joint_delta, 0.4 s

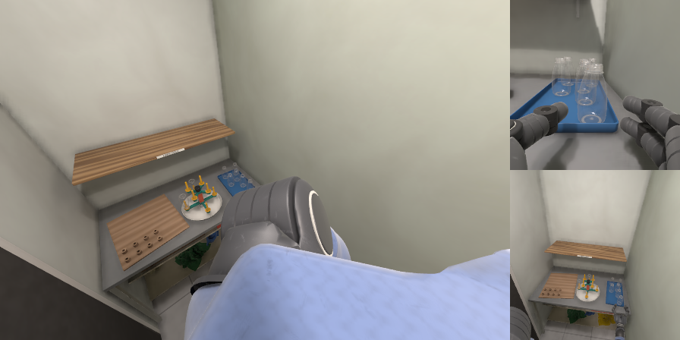R joints -32 13 47 83 5 15 123, 266 -969 843, 68 -73 -7, -73 -68 -1, 70, tips 0 -47 176, 15 46 178, -15 45 178. Torso joints 931. Base. Head -77 38. Camera 68 -92 1760, 18 -77 -62, -97 -23 0

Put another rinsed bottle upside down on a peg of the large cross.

R505504500495499499500501t500500500i500500500m500500500 B500500500 E500500
